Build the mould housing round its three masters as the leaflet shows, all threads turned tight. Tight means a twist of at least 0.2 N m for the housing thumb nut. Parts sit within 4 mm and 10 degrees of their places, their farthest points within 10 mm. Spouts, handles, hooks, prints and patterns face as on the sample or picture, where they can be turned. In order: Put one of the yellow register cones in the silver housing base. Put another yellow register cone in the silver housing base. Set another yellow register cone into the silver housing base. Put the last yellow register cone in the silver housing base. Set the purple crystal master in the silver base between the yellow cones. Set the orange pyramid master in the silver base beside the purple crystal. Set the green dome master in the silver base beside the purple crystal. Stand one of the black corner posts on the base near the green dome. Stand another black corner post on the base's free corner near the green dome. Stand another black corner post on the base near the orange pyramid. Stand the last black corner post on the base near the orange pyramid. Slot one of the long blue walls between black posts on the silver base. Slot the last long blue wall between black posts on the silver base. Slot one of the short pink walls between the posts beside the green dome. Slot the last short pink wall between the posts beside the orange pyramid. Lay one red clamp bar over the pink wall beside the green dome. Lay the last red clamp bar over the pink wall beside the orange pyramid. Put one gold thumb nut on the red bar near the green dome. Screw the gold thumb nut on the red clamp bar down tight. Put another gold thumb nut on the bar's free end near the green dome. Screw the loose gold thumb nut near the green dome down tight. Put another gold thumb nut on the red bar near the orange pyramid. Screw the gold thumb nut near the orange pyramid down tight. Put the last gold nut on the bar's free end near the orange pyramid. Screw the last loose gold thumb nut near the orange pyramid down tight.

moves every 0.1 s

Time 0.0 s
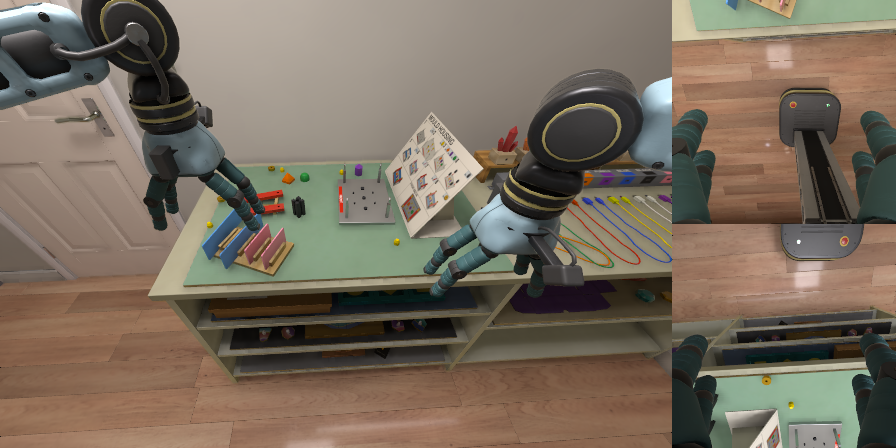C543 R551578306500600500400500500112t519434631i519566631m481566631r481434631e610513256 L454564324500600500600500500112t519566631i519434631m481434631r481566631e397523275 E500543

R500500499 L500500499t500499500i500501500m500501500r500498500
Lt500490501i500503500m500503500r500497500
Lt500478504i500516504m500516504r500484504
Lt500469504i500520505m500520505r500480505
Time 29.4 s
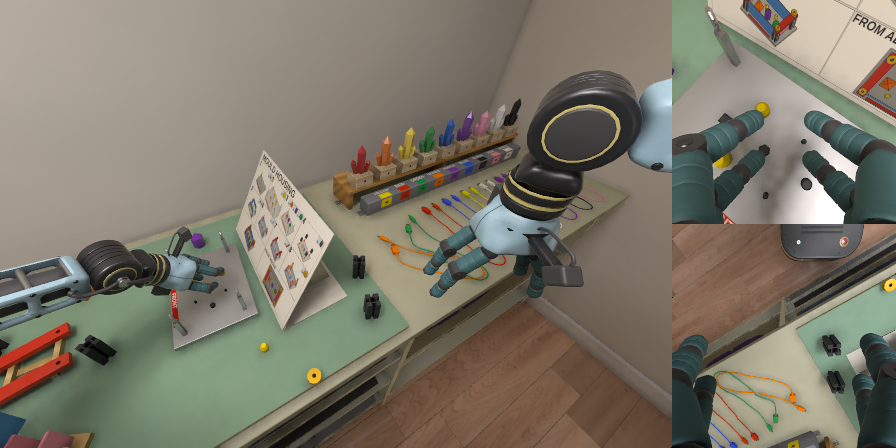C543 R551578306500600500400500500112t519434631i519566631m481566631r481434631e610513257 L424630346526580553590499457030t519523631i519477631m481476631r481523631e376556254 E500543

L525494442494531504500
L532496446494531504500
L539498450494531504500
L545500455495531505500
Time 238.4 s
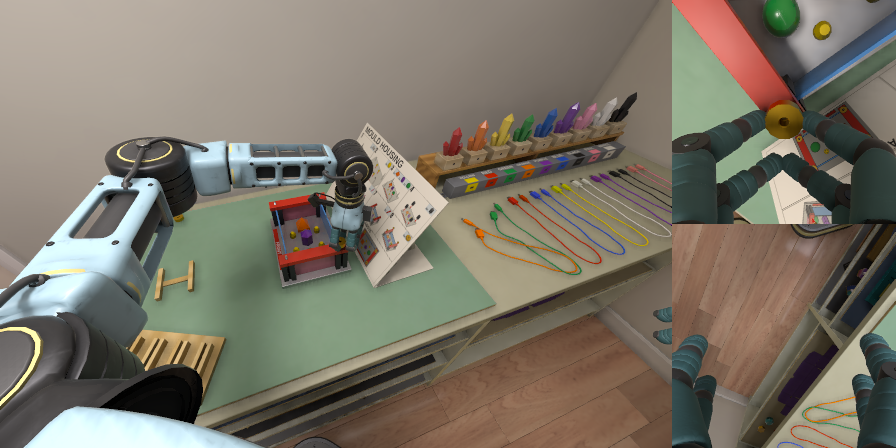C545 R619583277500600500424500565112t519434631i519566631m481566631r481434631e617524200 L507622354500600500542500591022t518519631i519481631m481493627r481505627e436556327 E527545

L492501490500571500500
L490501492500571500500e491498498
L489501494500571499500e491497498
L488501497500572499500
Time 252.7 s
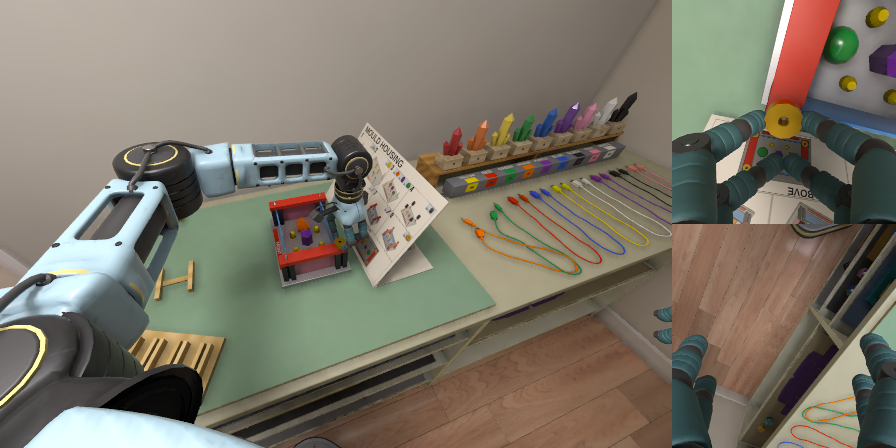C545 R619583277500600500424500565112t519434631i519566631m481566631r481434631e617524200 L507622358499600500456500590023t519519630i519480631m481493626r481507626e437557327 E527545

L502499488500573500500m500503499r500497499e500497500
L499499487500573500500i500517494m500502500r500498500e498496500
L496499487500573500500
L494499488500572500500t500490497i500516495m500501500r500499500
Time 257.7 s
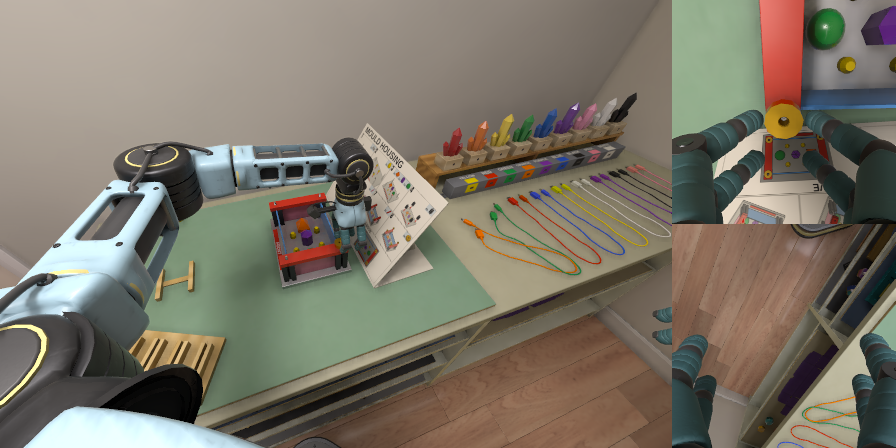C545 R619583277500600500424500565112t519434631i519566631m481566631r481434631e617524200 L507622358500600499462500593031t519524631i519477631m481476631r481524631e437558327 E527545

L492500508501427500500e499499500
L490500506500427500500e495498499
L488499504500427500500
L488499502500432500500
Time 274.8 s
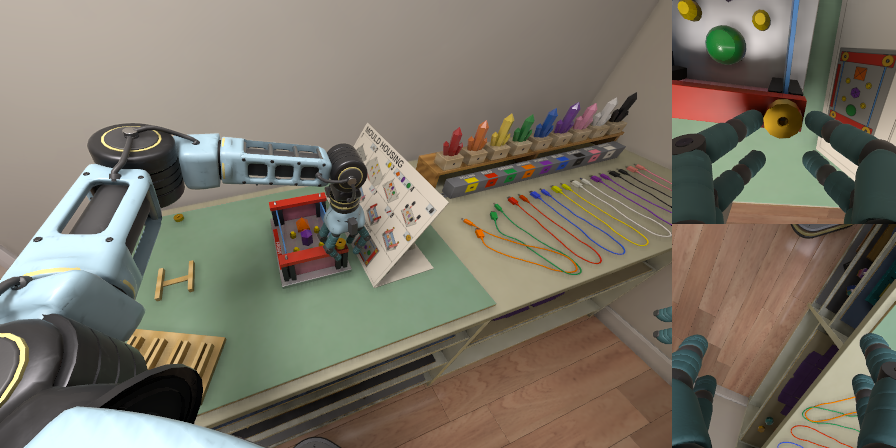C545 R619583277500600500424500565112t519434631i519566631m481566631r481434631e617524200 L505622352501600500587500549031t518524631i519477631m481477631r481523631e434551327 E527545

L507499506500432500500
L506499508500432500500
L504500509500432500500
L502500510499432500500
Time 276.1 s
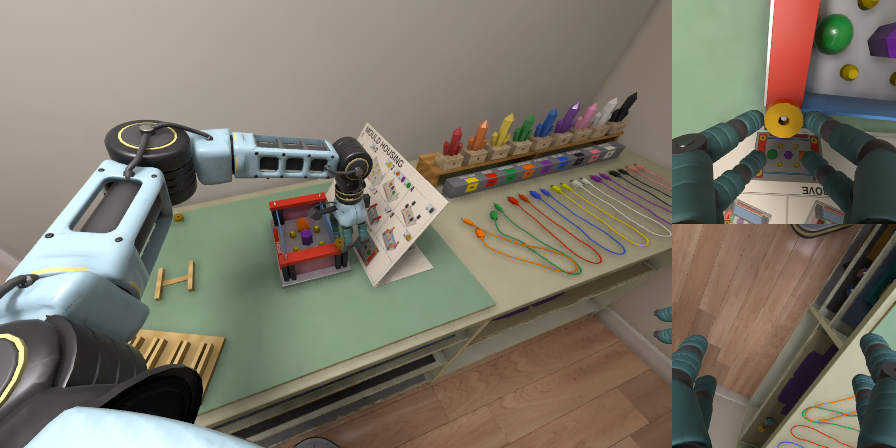C545 R619583277500600500424500565112t519434631i519566631m481566631r481434631e617524200 L507622358501600499461501592029t518522631i519477631m481478631r481523631e439550328 E527545

Lt500495500i500505500m500505500
Lt501500500i500499500m500505500r500495500
Lm500505500
Lt500498499i500502499m500501500r500499500
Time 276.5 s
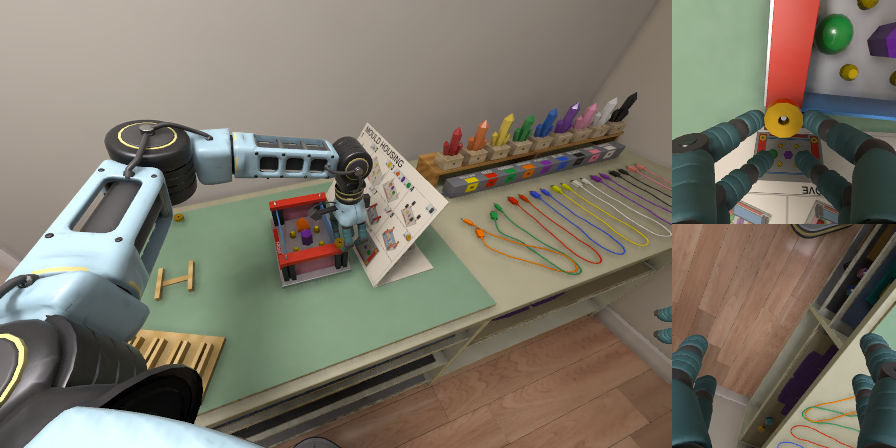C545 R619583277500600500424500565112t519434631i519566631m481566631r481434631e617524200 L507622358501600499461501592027t519521632i519478631m481484631r481517631e439550328 E527545

Lt500488496i500518495m500513495r500487495
Lt500478491i500531486m500526486r500474486
Lt500473487i500539478m500533479r500467479
Lm500524484r500476484
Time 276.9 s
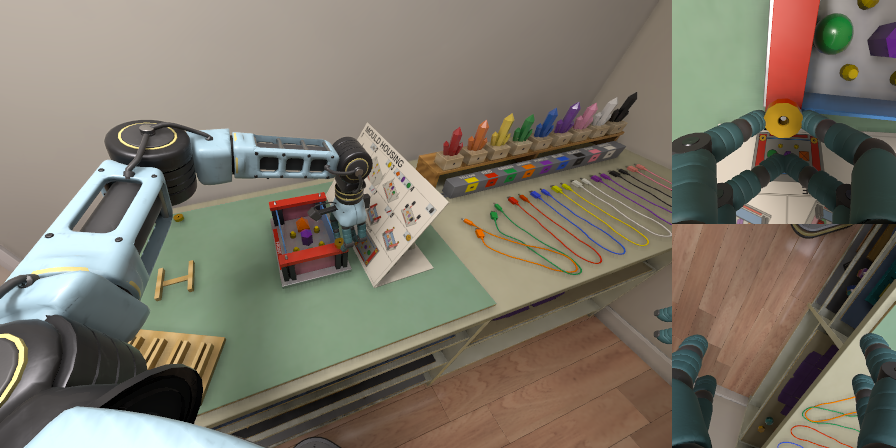C545 R619583277500600500424500565112t519434631i519566631m481566631r481434631e617524200 L507622358501600499461501592021t519518631i519481631m481495626r481506626e438550328 E527545

L499499497500507500500t500473487i500538477
L500499496501518500500t500474487m500523484
L500499494501528501500
L500499493501533501500
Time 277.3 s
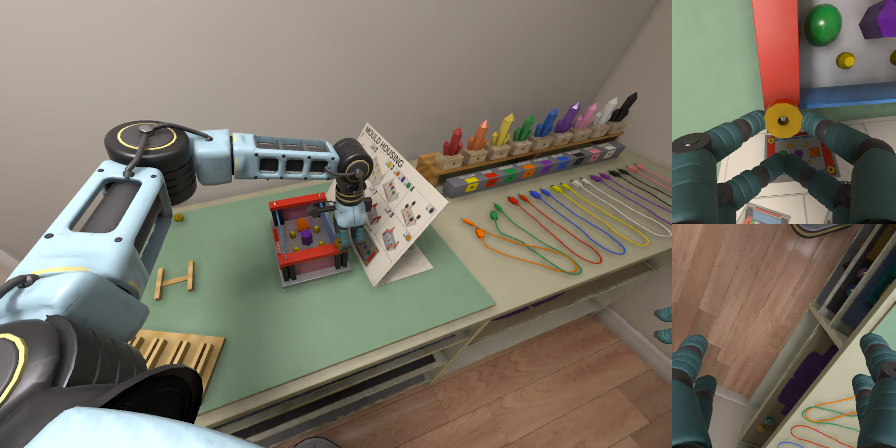C545 R619583277500600500424500565112t519434631i519566631m481566631r481434631e617524200 L507622357500600500483500599021t519518630i519481631m481495626r481505626e438550327 E527545

L499499493501535501500
L498499493500535500500
L497499493500535500500
L497499493500535500500
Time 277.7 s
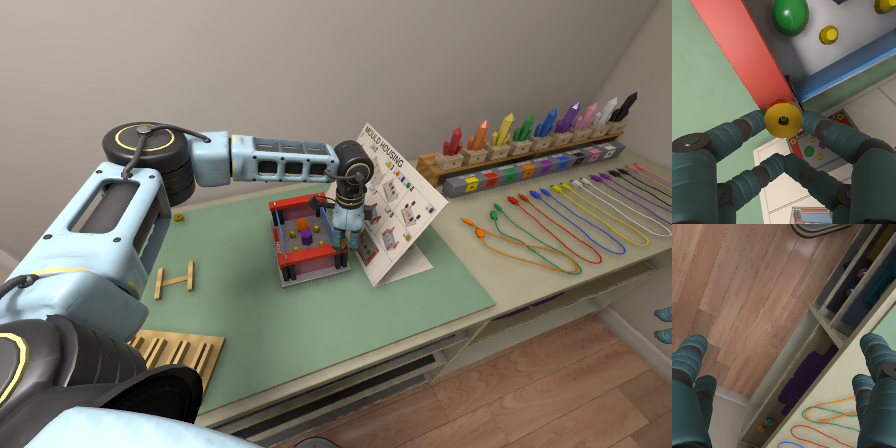C545 R619583277500600500424500565112t519434631i519566631m481566631r481434631e617524200 L507622355500600500526500596021t519518630i519481631m481495626r481505626e437551327 E527545

L496499494500535500500
L496499494500535500500
L495499494500535500500
L495499495500535500500e496498499
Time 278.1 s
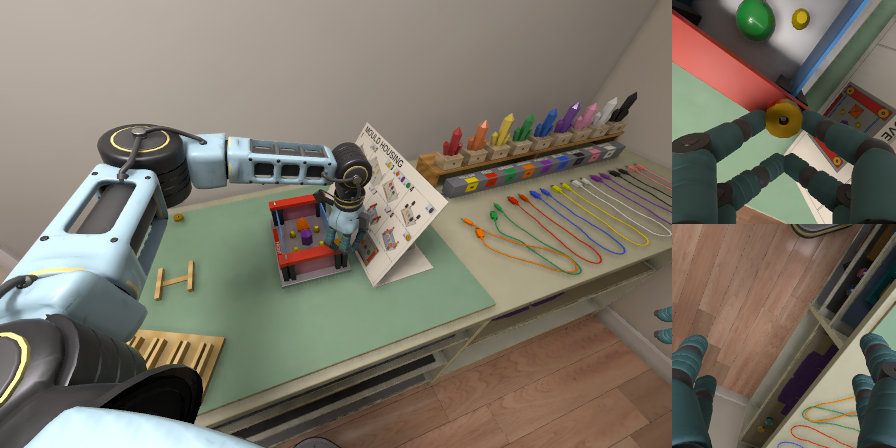C545 R619583277500600500424500565112t519434631i519566631m481566631r481434631e617524200 L507622353500600500561500580021t519518630i519481631m481495626r481505626e436551327 E527545

L494499495500535500500e496497499
L494499496500535500500
L493499497501534500500
L493499497501534500500
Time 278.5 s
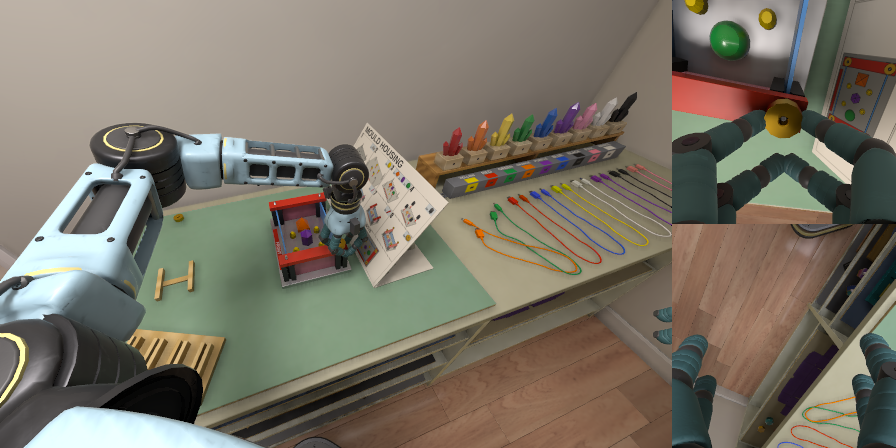C545 R619583277500600500424500565112t519434631i519566631m481566631r481434631e617524200 L505623352500600500591500542021t519518630i519481631m481495626r481505626e434551327 E527545

L493499498500535500500
L493499499500535500500
L493499499500535500500
L493499500500535500500
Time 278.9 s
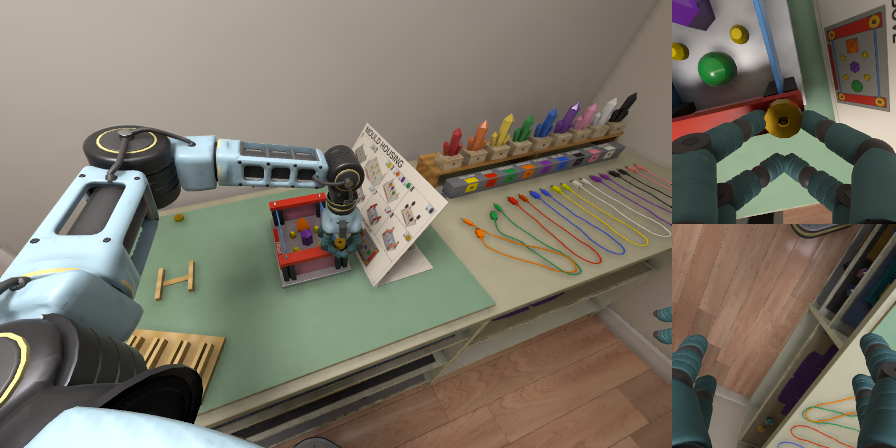C545 R619583277500600500424500565112t519434631i519566631m481566631r481434631e617524200 L503623351500600500600500500021t519518630i519481631m481495626r481505626e432551326 E527545

L493499501500535500500
L493499501500535500500
L493498502500535500500e497497499
L493498503500535500500
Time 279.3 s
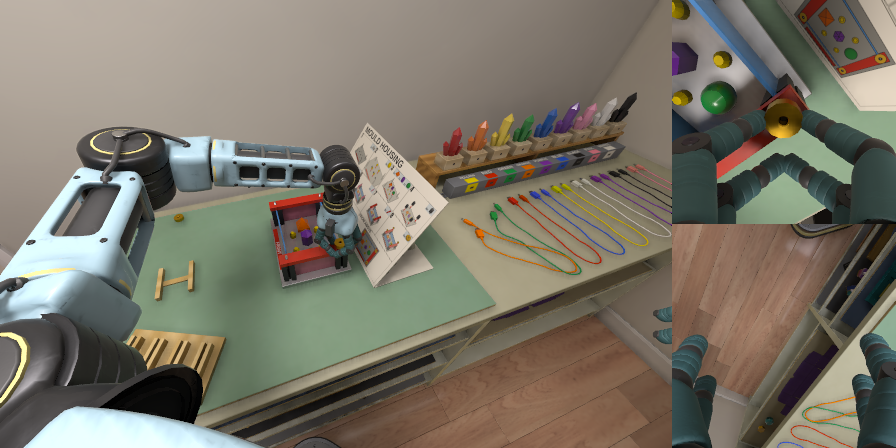C545 R619583277500600500424500565112t519434631i519566631m481566631r481434631e617524200 L501623352499600500593501462021t519518630i519481631m481495626r481505626e431552326 E527545

L494499503500535500500
L494499504500534499500
L495499504500535499500
L495499505500535500500
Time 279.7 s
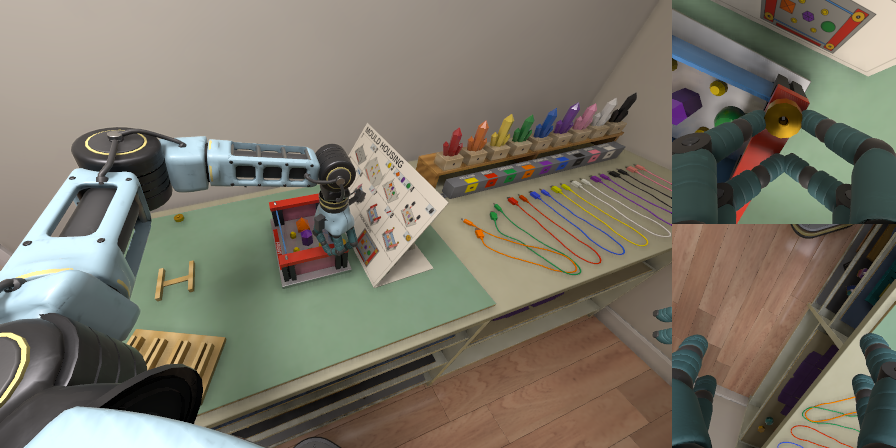C545 R619583277500600500424500565112t519434631i519566631m481566631r481434631e617524200 L499623353500600500564500423021t519518630i519481631m481495626r481505626e429552326 E527545

L496499505501535500500
L497498505500535500500
L497499506500535499500
L498499506500535500500
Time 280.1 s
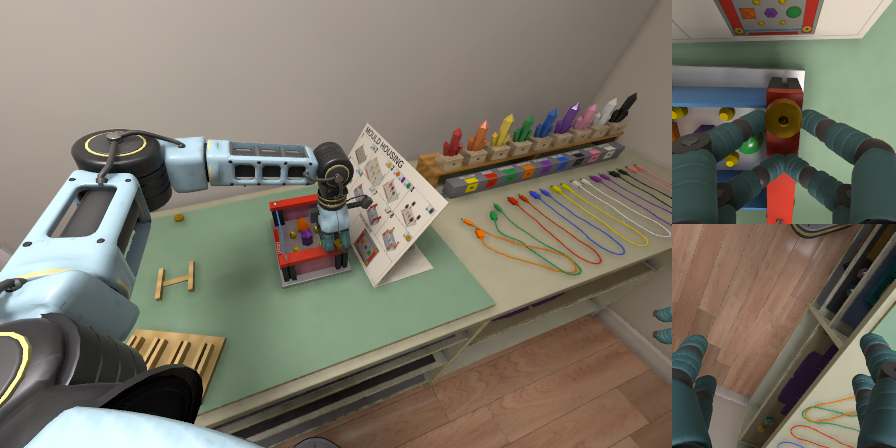C545 R619583277500600500424500565112t519434631i519566631m481566631r481434631e617524200 L498623355500600500526500404021t520518630i519481631m481495626r481505626e429552325 E527545

L499498505500531500500
L499498504500523500500
L500500498500493500500
hold
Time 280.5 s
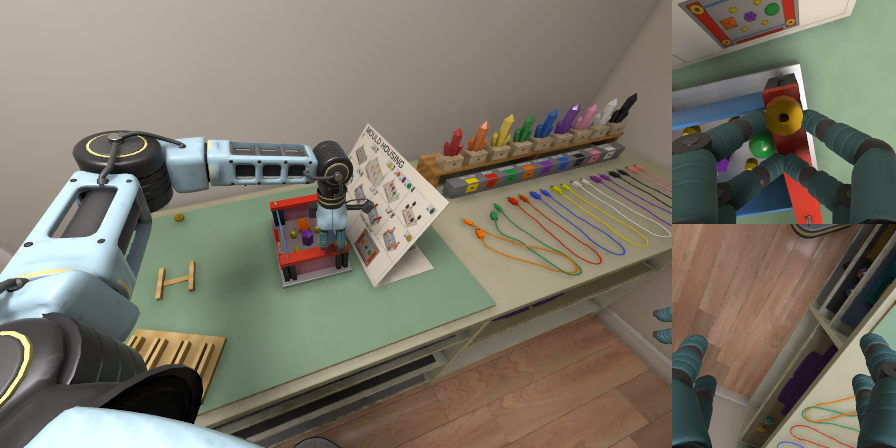C545 R619583277500600500424500565112t519434631i519566631m481566631r481434631e617524200 L498623355499600500512500401021t519518630i519481631m481495626r481505626e430553326 E527545

hold
hold
hold
L501499502500512499500
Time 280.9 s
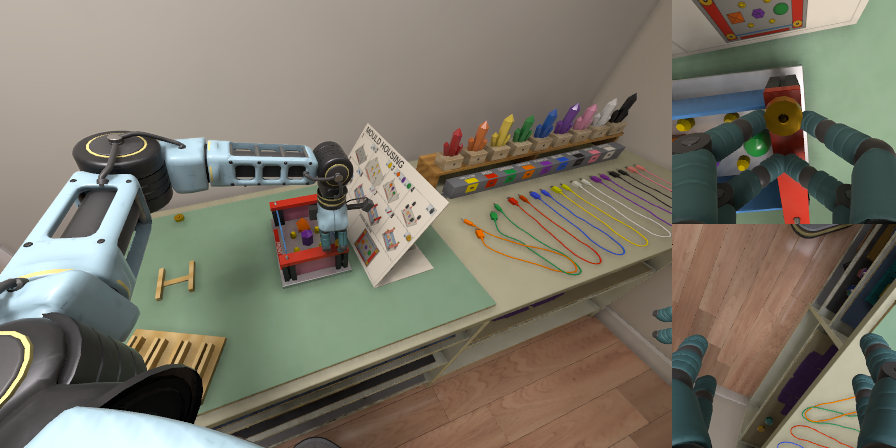C545 R619583277500600500424500565112t519434631i519566631m481566631r481434631e617524200 L498623355499600500517500401021t519518630i519481631m481495626r481505626e429553326 E527545

L502499504500524499500t500474488i501539477
L503499506500533499500
L504499506500534499500
L504498504500524499500
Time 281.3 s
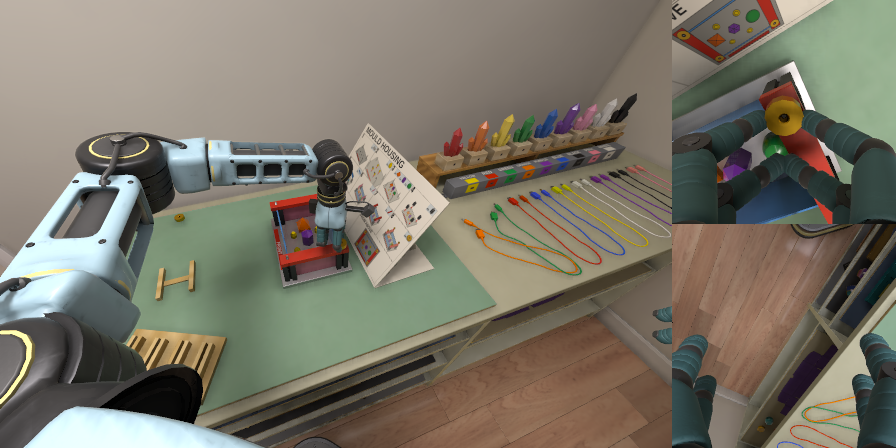C545 R619583277500600500424500565112t519434631i519566631m481566631r481434631e618524200 L498623357500600500484500401021t519518630i519481631m481495626r481505626e430553326 E527545

L504498502500513499500
hold
L504499499
hold
L501499499500500500500
hold
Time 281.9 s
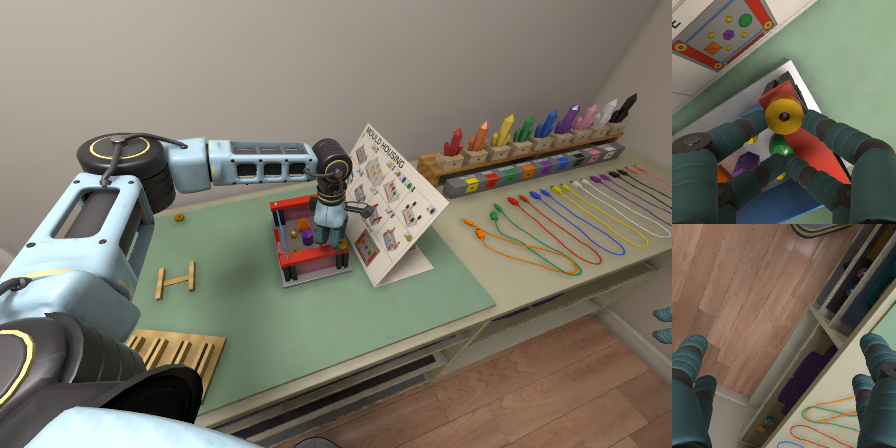C545 R619583277500600500424500565112t519434631i519566631m481566631r481434631e618524200 L498623358500600499474499403020t520518631i519482631m481495626r481505626e430553326 E527545

L501499499
Li501537477
Lt499476489i501534480m500521486r500479486
Lt499489496i501517493m500510495r500490495
Lt500501500i500499500m500499500r500501500
Lt500503500i500497500m500496500r500504500
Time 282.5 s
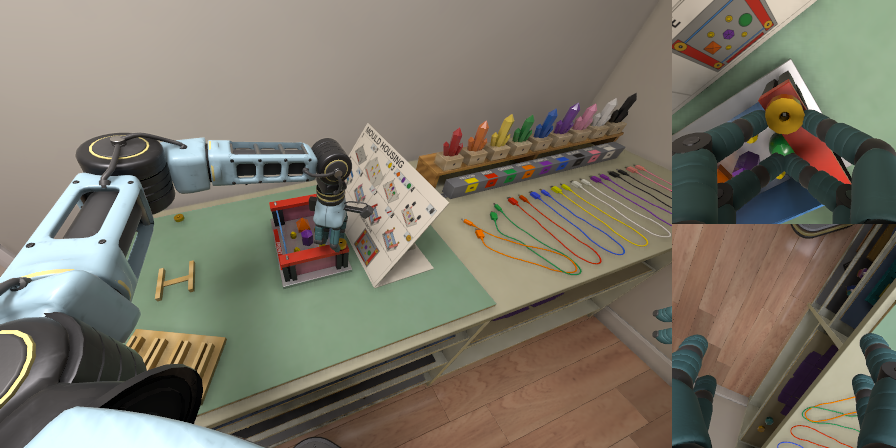C545 R619583277500600500424500565112t519434631i519566631m481566631r481434631e617524200 L498623358500600499474499404022t519520631i519481631m481495627r481506627e430553326 E527545

Lt500504500i500496500m500495500r500505500
Lt500508500i500492500m500485502r500514502
Lt499509500i500492500m500484503r500515503
Lt499503500i500496500m500485503r500514503
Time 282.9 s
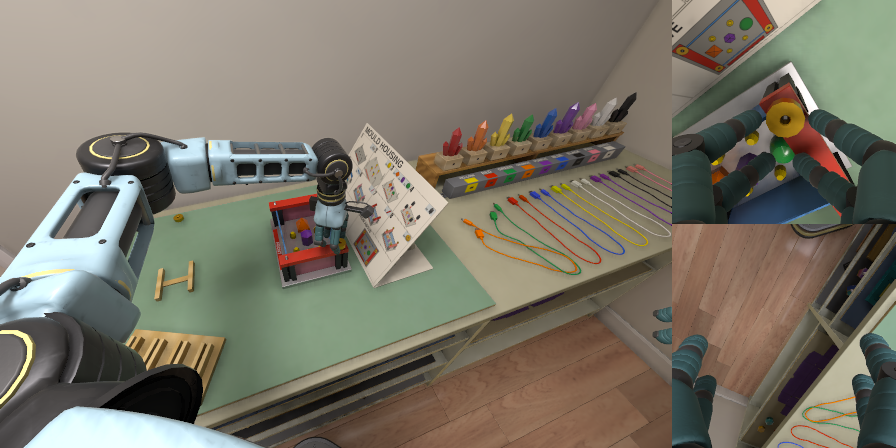C545 R619583277500600500424500565112t519434631i519566631m481566631r481434631e617524200 L498623358500600499473499404038t519528631i519474631m481483629r481518628e429553326 E527545

Lr500509502
L498492499501497500500
L497482498501493500500m500497501r500503501
L482476497501480500500
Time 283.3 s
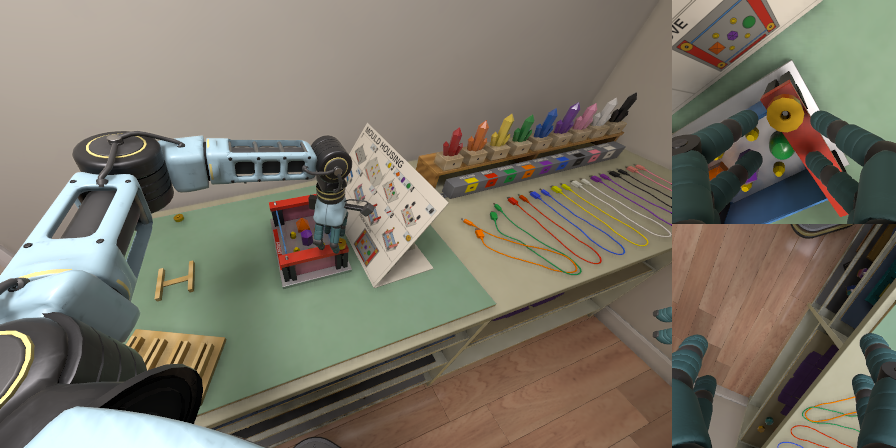C545 R619583277500600500424500565112t519434631i519566631m481566631r481434631e617524200 L497620358500600500477500403039t519528631i519473631m481474630r481526630e429552325 E527545

L461477495500465499500
L444482494500453499500
L436488493499448499500
L434493493499447500500
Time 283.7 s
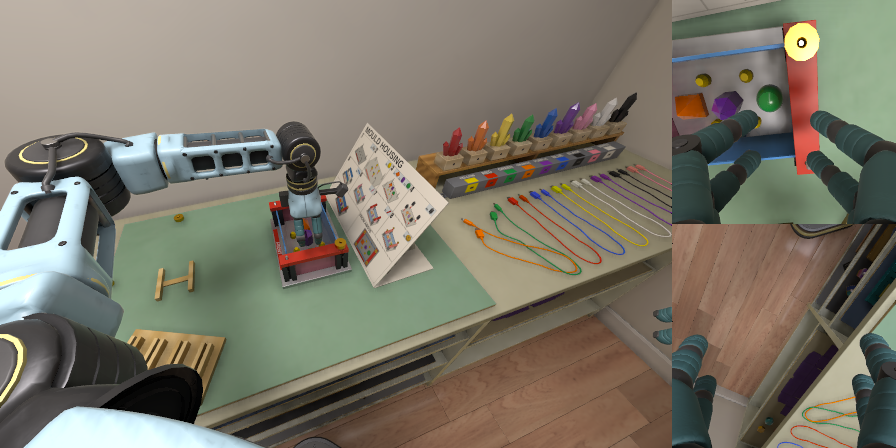C545 R619583277500600500424500565112t519434631i519566631m481566631r481434631e617524200 L481613356501600501526501403039t519527631i519473631m481473631r481527631e414551318 E527545

L434495494499446500500
L434497494499446501500
L434498493499446501500
L434499493499446501500
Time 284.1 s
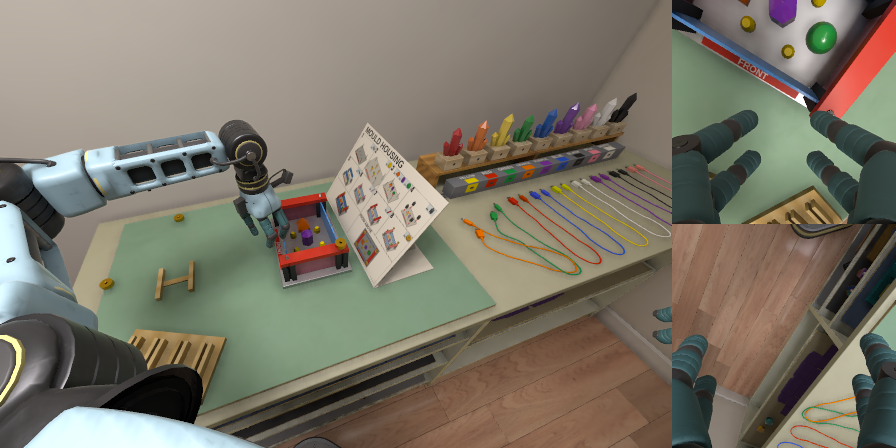C545 R619583277500600500424500565112t519434631i519566631m481566631r481434631e617524200 L458612354501600501580499440039t519527631i519473631m481473631r481527631e398553305 E527545

L433500493500446501500
L434501493500446501500
L434502493500447500500e479507460
L434503493500447500500e483509461
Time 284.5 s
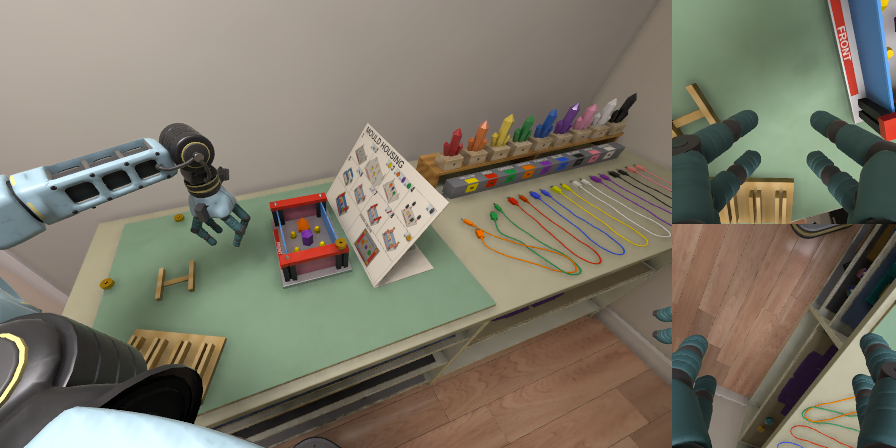C545 R619583277500600500424500565112t519434631i519566631m481566631r481434631e617524200 L438612352501600501600499493039t519527631i519473631m481473631r481527631e388555290 E527545

L434505493499447500500e486509465
L435506493499446501500e489507468
L434507493499446501500e492506472
L435507494500446501500e494505476
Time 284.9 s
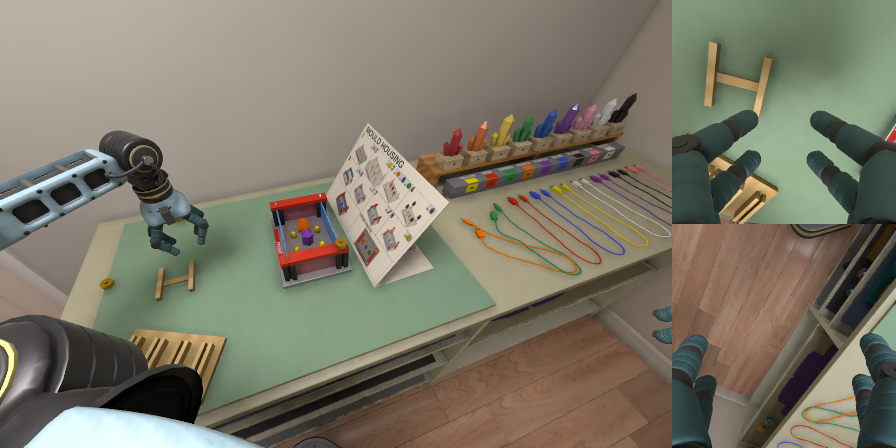C545 R619583277500600500424500565112t519434631i519566631m481566631r481434631e617524201 L412614350501600501578499563039t519527631i519473631m481473631r481527631e384558278 E527545

L435509494500447501500e495503478
L435511493500447501500e497504484
L435513493500447501500e498504487
L436515494500446500500
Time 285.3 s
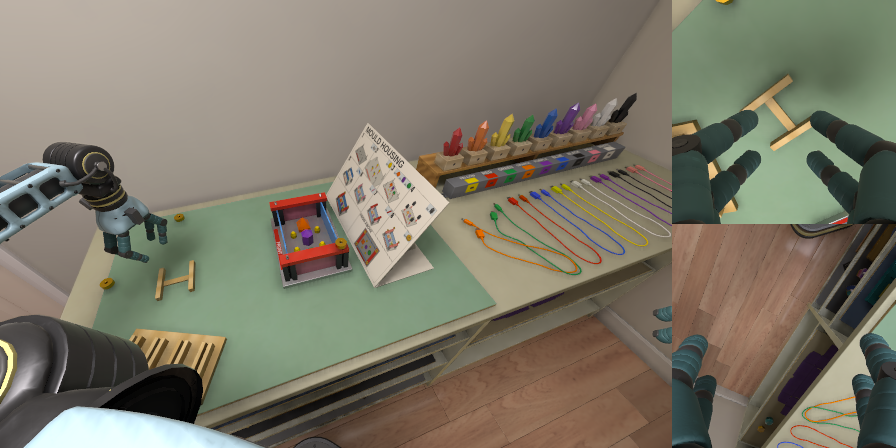C545 R619583277500600500424500565112t519434631i519566631m481566631r481434631e617524201 L392617348501600500531499595039t519527631i519473631m481473631r481527631e383560271 E527545

L437519494500446501500
L440524494500447501500
L444530494500447501500e502504507
L456533496500453501500
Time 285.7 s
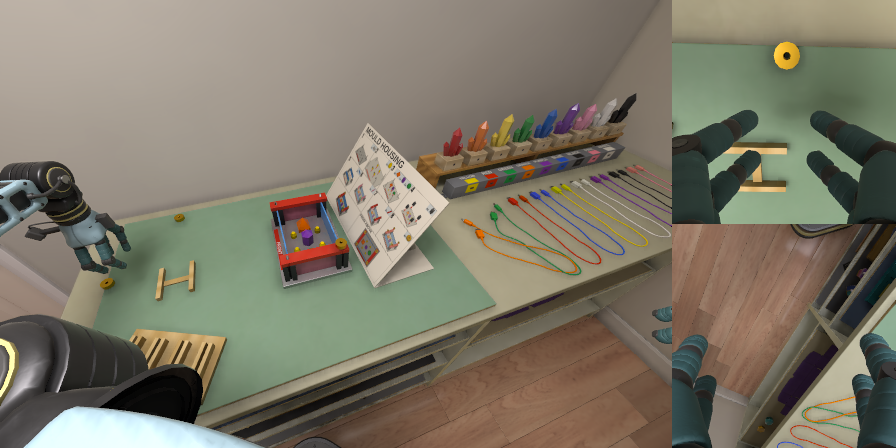C545 R619583277500600500424500565112t519434631i519566631m481566631r481434631e618524201 L367627346501600500458501591039t519527631i519473631m481473631r481527631e383560272 E527545

L471532497501462501500
L485523498501476502500
hold
hold
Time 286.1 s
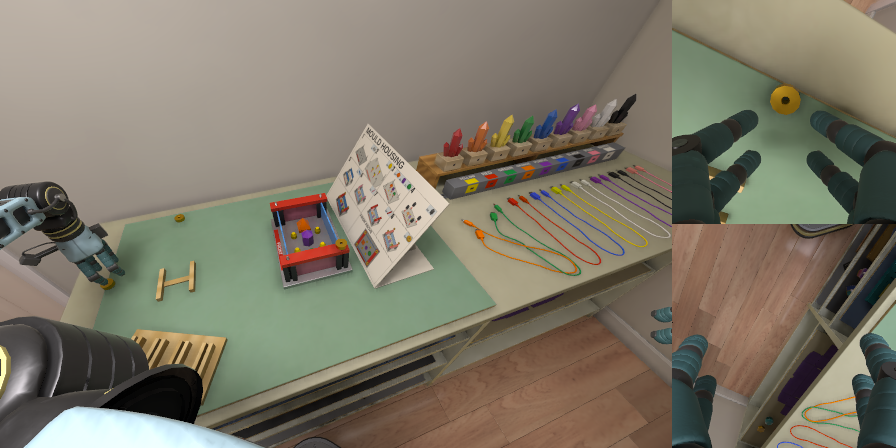C545 R619584277500600500424500565112t519434631i519566631m481566631r481434631e618524201 L360636345500600500429500570039t519527631i519473631m481473631r481527631e384562274 E527545

hold
L500499499500500500500
hold
hold
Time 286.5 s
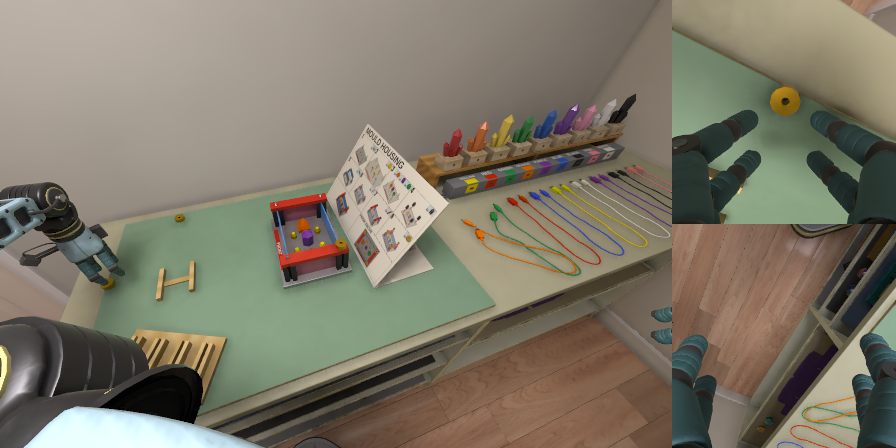C545 R619584277500600500424500565112t519434631i519566631m481566631r481434631e618524201 L360636345500600501429499570039t519527631i519473631m481473631r481527631e383562275 E527545

L500505499t500498500i500502500m500502500r500498500
L498511498i500505499m500505499r500496499
L498516498t500500501i500501500m500501500r500500501
L498516498500500500500t500496499i500506499m500506499r500494499
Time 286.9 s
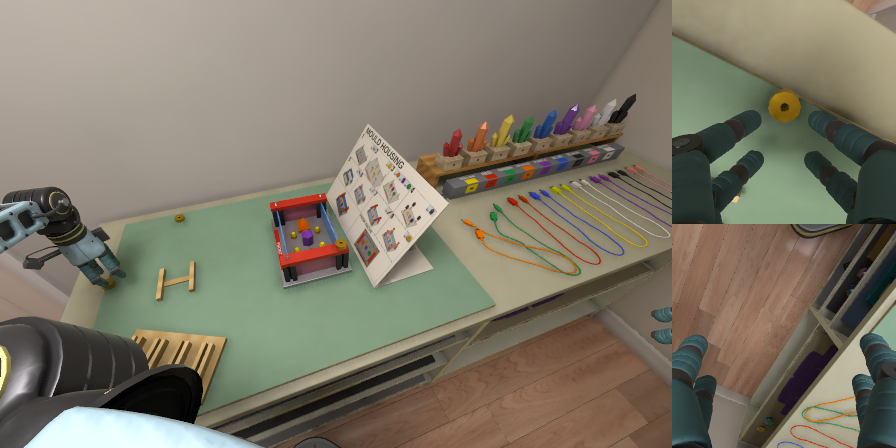C545 R619584277500600500424500565112t519434631i519566631m481566631r481434631e618524201 L359640345500600500429500570035t519526631i519475631m481476631r481525631e384562276 E527545

L499514499t500499500i500499501m500499501r500500501
L499511499
L500507499500500500500
L500504499i500499500
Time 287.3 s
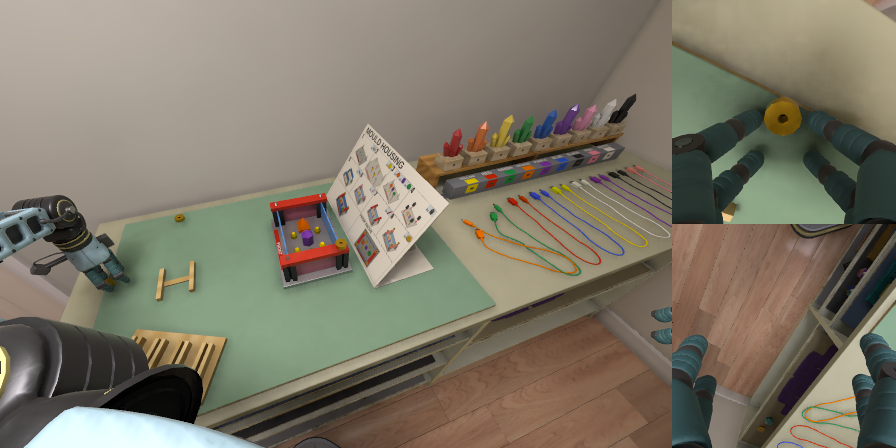C545 R619584277500600500424500565112t519434631i519566631m481566631r481434631e618524201 L359644345500600500429500570034t519525631i519475631m481475631r481524631e384562278 E527545

Lm500499500r500501500
L501500499
hold
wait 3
Lt500495500i500505500m500506500r500494500
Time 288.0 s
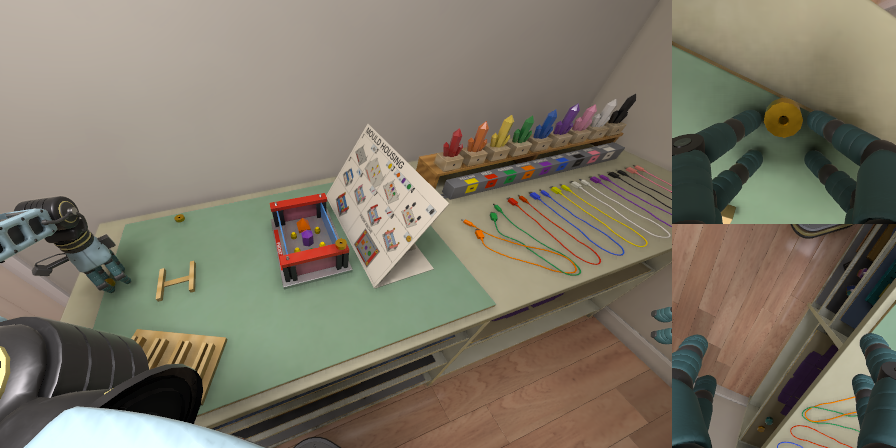C545 R619584277500600500424500565112t519434631i519566631m481566631r481434631e618524201 L359645345500600500429500570034t519525631i519475631m481475631r481525631e384562278 E527545

hold
Lt500495500i500505500m500506500r500494500
Lt500495500i500505500m500506500r500494500
Lt500498499i500504499m500504499r500496499
